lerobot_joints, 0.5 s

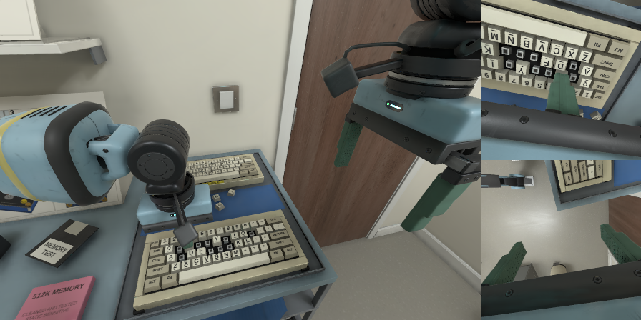R joints 154 42 -94 112 -55 100 -31, 389 -175 231, -1 0 -100, 97 22 0, 110. L joints 130 33 -96 116 101 -86 96, 419 105 55, 0 0 -100, -23 97 0, 0. Torso joints 412. Camera 199 0 401, 82 0 -57, 0 -100 0
{"right_j1.pos": 154.0, "right_j2.pos": 42.1, "right_j3.pos": -93.6, "right_j4.pos": 112.1, "right_j5.pos": -55.2, "right_j6.pos": 99.5, "right_j7.pos": -30.9, "right_grip.pos": 100, "left_j1.pos": 129.7, "left_j2.pos": 32.7, "left_j3.pos": -95.8, "left_j4.pos": 116.3, "left_j5.pos": 101.0, "left_j6.pos": -86.2, "left_j7.pos": 95.8, "left_grip.pos": 0, "t1.pos": 412.2}

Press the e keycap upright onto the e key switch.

{"right_j1.pos": 154.0, "right_j2.pos": 42.1, "right_j3.pos": -93.6, "right_j4.pos": 112.0, "right_j5.pos": -55.2, "right_j6.pos": 99.5, "right_j7.pos": -31.0, "right_grip.pos": 100, "left_j1.pos": 128.6, "left_j2.pos": 32.7, "left_j3.pos": -96.5, "left_j4.pos": 116.4, "left_j5.pos": 99.6, "left_j6.pos": -85.5, "left_j7.pos": 95.9, "left_grip.pos": 0, "t1.pos": 412.2}
